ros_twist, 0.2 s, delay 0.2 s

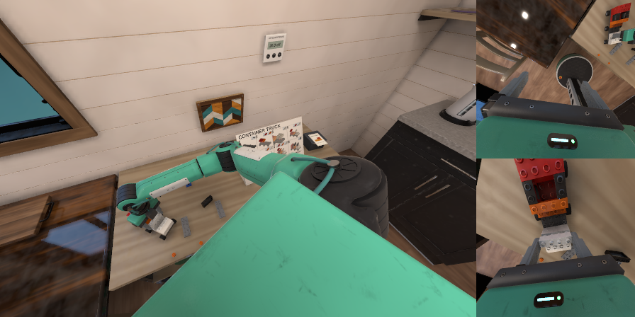R 550 14 99, 0 -1 -100, 38 -93 1, 63. L 391 374 500, 0 0 -100, 0 -100 0, 110. Base. Head -46 49. Camera 109 -54 797, 46 -48 -75, -72 -70 0

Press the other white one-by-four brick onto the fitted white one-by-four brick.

right_twist: {linear: {x: 0.001, y: 0.001, z: -0.038}, angular: {x: 0.00, y: 0.00, z: 0.00}}
right_gripper: {position: 0.050}
left_twist: {linear: {x: 0.000, y: 0.000, z: 0.000}, angular: {x: 0.00, y: 0.00, z: 0.00}}
left_gripper: {position: 0.110}
cmd_vel: {linear: {x: 0.000, y: 0.000}, angular: {z: 0.00}}
head: {pan: 0.00, tilt: 0.00}
